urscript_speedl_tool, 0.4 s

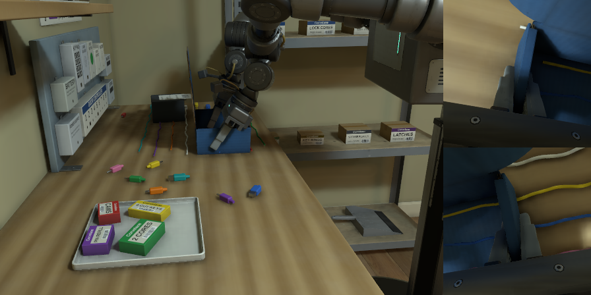R -41 347 1215, -42 91 -3, -8 0 100, 9. L -24 342 1005, -56 83 -4, -8 -1 100, 9. Base. Camera 371, -1 33 94, 100 2 0

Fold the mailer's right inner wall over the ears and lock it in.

speedl(in_tool([-0.005, -0.007, 0.028, 0.01, 0.30, 0.02]), a=5) # right
rq_move(235) # right
speedl(in_tool([0.000, 0.000, 0.000, 0.00, 0.00, 0.00]), a=5) # left
rq_move(255) # left
set_base([0.000, 0.000, -0.002])
